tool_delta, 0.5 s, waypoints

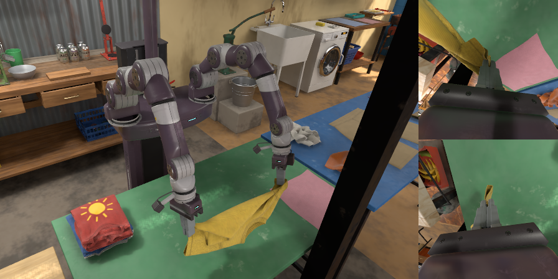R -19 742 620, 13 98 -18, -72 22 66, 5. L 317 736 867, 15 97 -18, 40 11 91, 3. Base. Camera 1709, 3 55 84, 100 -6 0

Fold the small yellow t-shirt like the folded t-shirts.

R497512543501500500498 L511507543501499500497 B500500500
